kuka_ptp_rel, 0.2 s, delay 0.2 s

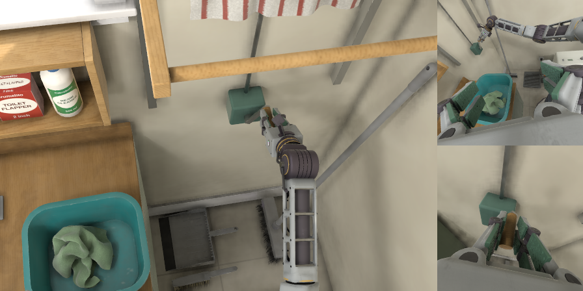R joints 47 44 -11 66 -127 55 -10, 817 -571 191, 84 3 -54, 1 -100 -4, 23. L joints 66 35 -26 141 -90 87 24, 341 6 416, 29 -77 -57, -94 -34 -2, 112. Torso joints 312. Camera 184 -238 1428, 42 -13 -90, -18 -98 6

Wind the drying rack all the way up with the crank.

R: PTP_REL {A1 -1.55, A2 -0.76, A3 0.02, A4 -3.28, A5 2.03, A6 -3.55, A7 -3.50}
R: GRIP(0.0)
L: PTP_REL {A1 0.04, A2 -0.07, A3 -0.20, A4 -0.06, A5 -0.17, A6 -0.04, A7 0.02}
